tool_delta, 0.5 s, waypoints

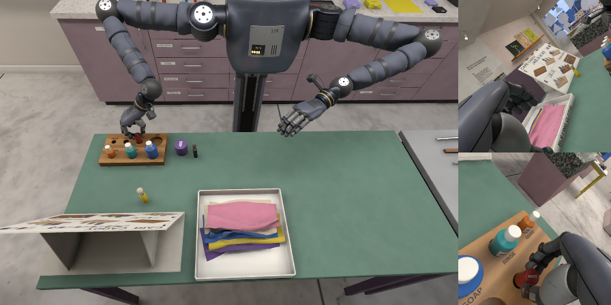R -350 757 642, 1 100 0, -95 1 -30, 17, tips 16 29 124, 24 62 125, 6 62 125, -10 43 56, -22 41 51. L 219 621 561, -44 84 -32, 71 54 45, 65, tips 15 -7 124, 21 -87 126, 4 -87 125, -12 -88 121, -27 -89 109. Base. Camera 826, 2 80 59, 100 -3 0

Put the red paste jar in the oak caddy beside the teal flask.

R500500505504500500485t502513497i499493498m500494498r500500500l501499501 L500500500500500500501t500500500i500500500m500500500r500500500l500499500 B500500500
